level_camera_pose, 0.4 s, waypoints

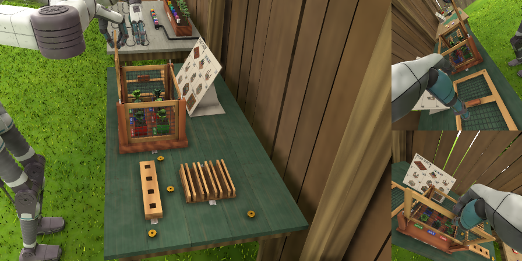R -311 518 1333, 6 100 2, 98 -6 20, 3, tips 21 46 153, 33 69 154, 9 69 155. L -301 663 1808, 0 100 0, -36 0 93, 119, tips 22 14 152, 30 -130 154, 6 -130 154. Base. Camera 939, 2 58 82, 100 -3 0
R422630583506600502598494520003t500500500i500500500m500500500 L425666702500600500464500593119t500500500i500500500m500500500 B500500500

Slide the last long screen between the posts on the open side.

R422661584506600501598494520000t501518494i498491497m499491496
